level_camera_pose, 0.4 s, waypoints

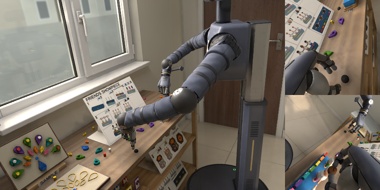R 106 573 1392, 0 100 -3, -32 -3 -95, 7, tips 18 32 106, 18 63 107, 6 45 63, -10 43 56, -22 42 51. L -116 655 998, 0 100 0, 7 0 -100, 32, tips 14 -23 125, 24 -71 125, 6 -70 125, -10 -40 66, -21 -39 60. Base. Camera 1443, -4 36 93, 99 10 0
R527643598500600497468497405007t500500500i500500500m500500500r500500500l500500500 L471664500500600500507500400032t500500500i500500500m500500500r500500500l500500500 B500500500

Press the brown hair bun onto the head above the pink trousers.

R526646598501600499468499405000t500506497i501494497l501499501 L471664500500600500507500400033l501500499
